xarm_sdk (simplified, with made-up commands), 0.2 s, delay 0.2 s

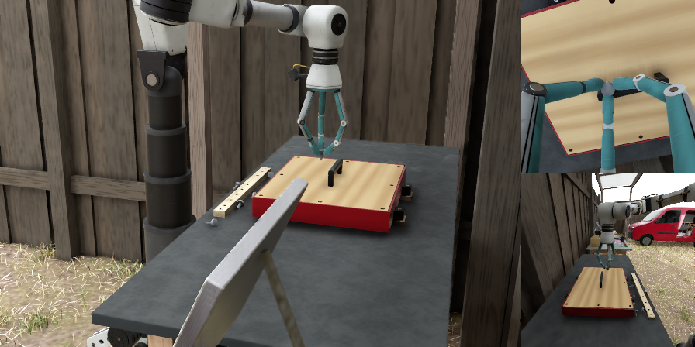R 533 -216 140, -1 0 -100, 67 74 -1, 13, tips 0 -13 199, 11 6 199, -11 6 199. Base. Camera 890 -1595 521, -33 90 -30, 94 35 0
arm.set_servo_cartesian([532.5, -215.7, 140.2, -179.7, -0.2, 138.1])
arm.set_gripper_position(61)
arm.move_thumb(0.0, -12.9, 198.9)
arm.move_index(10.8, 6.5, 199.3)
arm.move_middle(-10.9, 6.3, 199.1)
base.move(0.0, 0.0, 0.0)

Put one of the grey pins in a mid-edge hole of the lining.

arm.set_servo_cartesian([663.0, -185.6, 134.7, -180.1, 0.2, 138.0])
arm.set_gripper_position(0)
arm.move_thumb(0.0, -3.2, 195.8)
arm.move_index(-2.1, -1.5, 194.3)
arm.move_middle(1.2, -1.4, 194.1)
base.move(0.1, -0.1, 0.0)
